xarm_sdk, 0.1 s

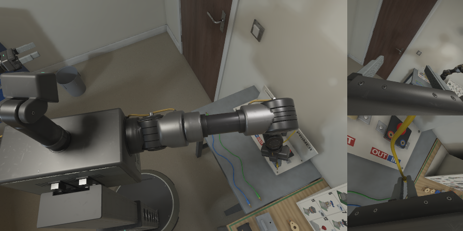R 2 -786 106, -35 -29 -89, -47 -76 44, 10. L 534 208 518, 46 -88 -8, -83 -46 31, 110. Base. Camera -223 -325 1186, 46 -1 -89, -14 -99 -7
right.set_servo_cartesian([2.3, -786.1, 105.6, 153.7, 7.4, -35.4])
right.set_gripper_position(81)
left.set_servo_cartesian([534.4, 207.8, 518.1, 104.8, -71.4, 13.4])
left.set_gripper_position(850)
base.move(0.0, 0.0, 0.0)

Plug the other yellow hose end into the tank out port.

right.set_servo_cartesian([56.6, -788.3, 109.3, 153.4, -10.3, -47.7])
right.set_gripper_position(3)
left.set_servo_cartesian([534.9, 206.8, 517.9, 105.0, -71.4, 13.3])
base.move(-0.1, 0.0, 0.0)
